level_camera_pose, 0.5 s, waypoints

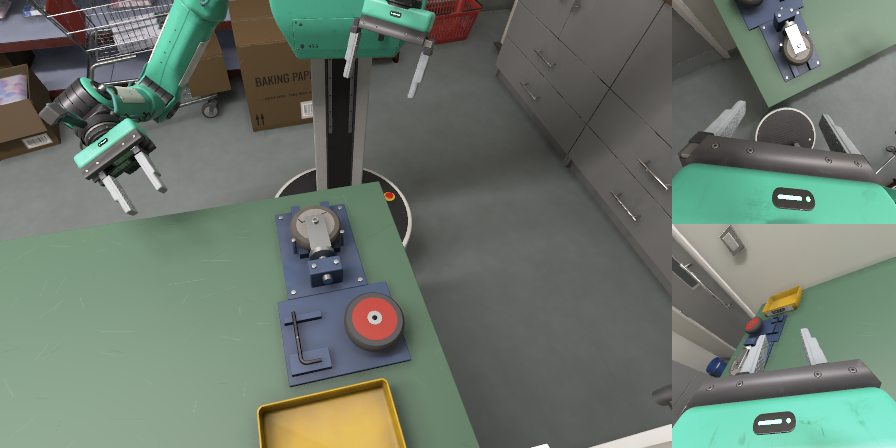R -306 492 420, 60 27 -75, -79 34 -51, 49. L 81 414 624, -22 92 -34, -91 -7 40, 110. Base. Camera 673, 0 80 60, 100 -1 0
R424623355560527425421534449049 L520604406478592466409493540110 B500500500

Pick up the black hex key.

R454632334558568455418547467013
